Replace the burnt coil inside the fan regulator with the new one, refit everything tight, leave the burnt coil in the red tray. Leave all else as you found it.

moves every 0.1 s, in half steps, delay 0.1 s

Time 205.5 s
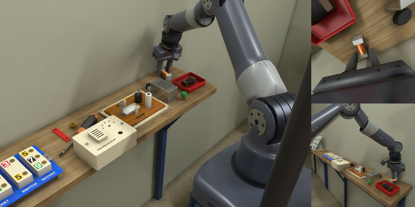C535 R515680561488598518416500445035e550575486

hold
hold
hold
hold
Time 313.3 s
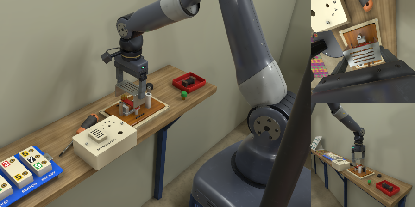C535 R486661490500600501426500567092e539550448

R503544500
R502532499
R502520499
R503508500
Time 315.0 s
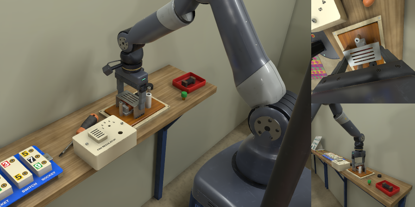C535 R486671491500600501426499567092e534554452

R503542500
R501500502
hold
hold
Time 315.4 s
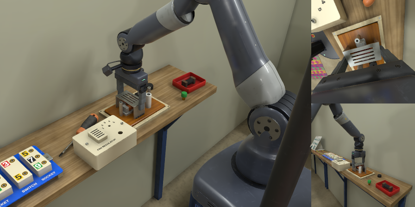C535 R486671490500600501426500567092e534554452

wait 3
R503496500
hold
R503494500
hold
hold
R503498500
hold
R503498500500500500500
hold
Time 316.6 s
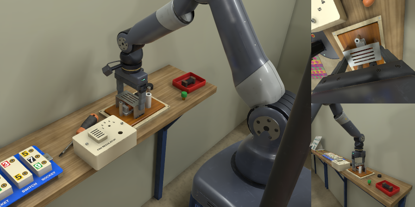C535 R486671491500600501426500567092e534554452

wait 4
R503498500500500500518
R503496500
R503494500
hold
hold
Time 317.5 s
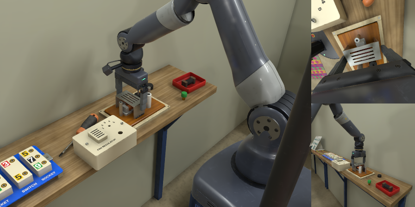C535 R486671491500600501426500567110e535554452

R502500499500502500500
hold
hold
R503496500
R503478500
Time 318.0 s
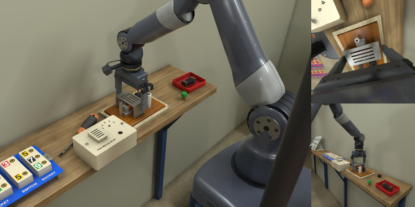C535 R486671491500600501426500568110e535554452

R503460498500498500460
R499456493500494500460
R495460484500486500460
R487470464500468500460
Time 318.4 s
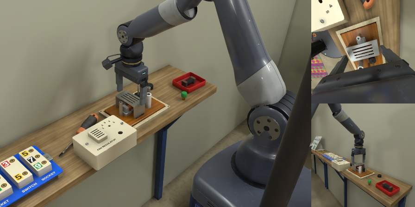C535 R486665490500600501425500566096e537551450

R478482443500448500463
R469490425500432500500
R466496418500424500500
R465498413500422500500
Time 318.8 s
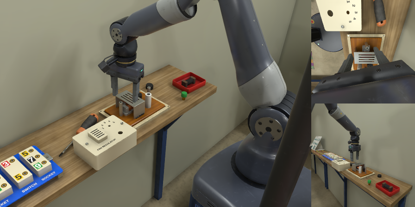C535 R482660481500600501409500542064e537549443

R465500413500422500500
R466500415497422500500
R466498415497422500500
R467498419498424501500
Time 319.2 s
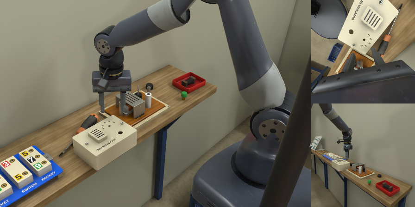C535 R473660461501600500403501477050e534548435

R470498427500432500500
R478498443500448500500
R485498461498464501500
R494500479498480501500
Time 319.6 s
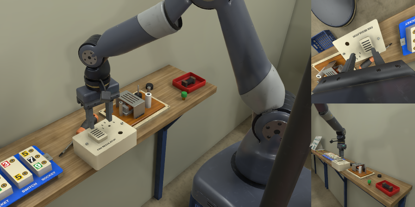C535 R466660445501600501425501433050e531549429

R497500490500490500500
R499498496500494500500
hold
hold
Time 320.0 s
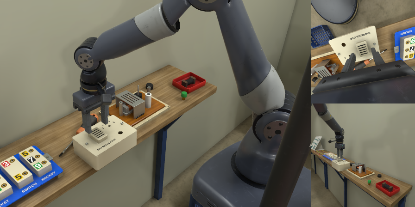C535 R464660442501600500433501426050e530549427

R503500500
hold
hold
R503512500
R504524502
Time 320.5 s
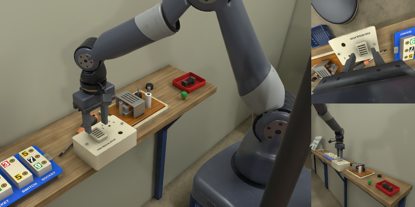C535 R464660442501600500433500425050e530549427

R504530502
R503530500
R503524500
R503514500
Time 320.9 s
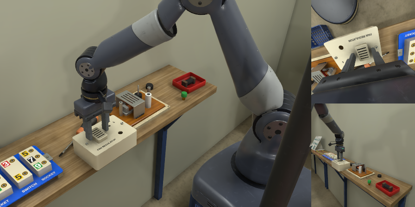C535 R465667442501600500433500425050e527551428

hold
R503500500
R503498500500500500460
R503500500500500500460
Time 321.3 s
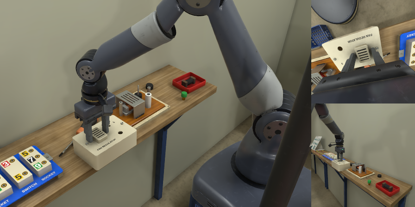C535 R465668442501600500433500425050e526552428

R501500502500500500460
R501498502498500501461
R503498500
hold
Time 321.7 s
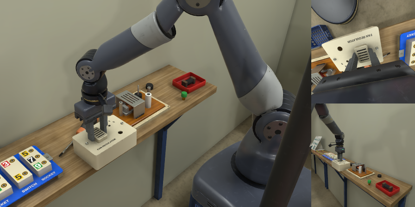C535 R465668442501600500433500425035e526552429

hold
hold
R503480500
R502458503
R508432514
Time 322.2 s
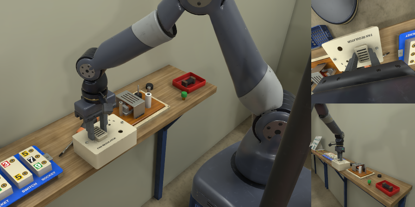C535 R465667442500600499433500425035e527552428

R514418527
R517420538
R520432545
R522452551
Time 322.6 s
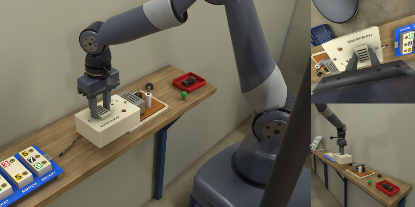C535 R467650448500600499433499426035e535546429

R526470559
R532484574
R539486589
R541486595502500499500
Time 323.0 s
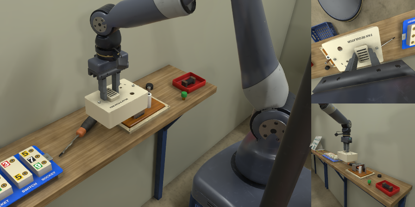C535 R472645460500600499433499426035e541544432

R540488596
R538496590
R536504581
R527508560
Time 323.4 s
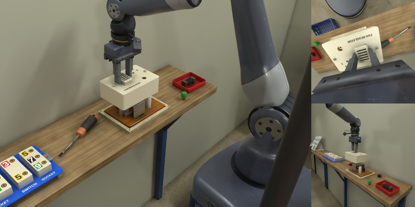C535 R481643480501600499433500426035e543545440

R519508544
R511504524
R507502512
hold
